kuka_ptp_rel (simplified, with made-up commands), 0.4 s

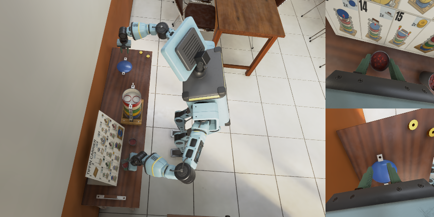R joints 113 42 -111 46 105 -74 -89, 618 -472 104, 0 0 -100, -100 -2 0, 40. L joints 96 77 -104 103 56 -39 -136, 497 463 31, 47 0 -88, 0 -100 0, 50. Torso joints 432. Base. Camera 383 841 1586, -7 -47 -88, -99 -4 10

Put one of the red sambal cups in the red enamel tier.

R: PTP_REL {A1 0.02, A2 0.06, A3 -0.01, A4 0.09, A5 -0.01, A6 0.02, A7 0.03}
L: PTP_REL {A1 0.96, A2 0.90, A3 0.68, A4 1.17, A5 1.15, A6 -1.43, A7 -1.03}
L: GRIP(45.8)
